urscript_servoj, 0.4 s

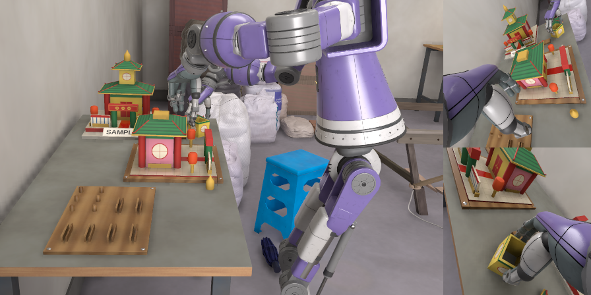R joints 25 40 4 70 74 -75 -72, 428 -397 836, 0 1 -100, 62 78 0, 63, tips 15 7 125, 24 86 126, 6 84 125, -10 40 66. L joints 91 71 -90 126 76 -46 7, 392 169 1028, 0 0 -100, -64 77 0, 64, tips 15 -7 124, 24 -86 126, 7 -86 125, -10 -40 66. Torso joints 514. Base. Camera 205 1343 1346, 7 -94 -33, -99 -9 5
servoj([0.4347, 0.7032, 0.0620, 1.2241, 1.2835, -1.3098, -1.2552]) # right
rq_move(87) # right
set_thumb([0.015, 0.007, 0.125]) # right
set_index([0.024, 0.086, 0.126]) # right
set_middle([0.006, 0.084, 0.125]) # right
set_ring([-0.010, 0.040, 0.066]) # right
servoj([1.5948, 1.2429, -1.5708, 2.2003, 1.3252, -0.8055, 0.1271]) # left
rq_move(85) # left
set_thumb([0.015, -0.007, 0.124]) # left
set_index([0.024, -0.086, 0.126]) # left
set_middle([0.007, -0.086, 0.125]) # left
set_ring([-0.010, -0.040, 0.066]) # left
set_torso([0.514])
set_base([0.000, 0.000, 0.0000])

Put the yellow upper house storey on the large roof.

servoj([0.4370, 0.6988, 0.0587, 1.2140, 1.2807, -1.3034, -1.2641]) # right
rq_move(105) # right
set_thumb([0.015, 0.008, 0.125]) # right
set_index([0.024, 0.080, 0.126]) # right
set_middle([0.006, 0.080, 0.125]) # right
rq_move(86) # left
set_index([0.024, -0.085, 0.126]) # left
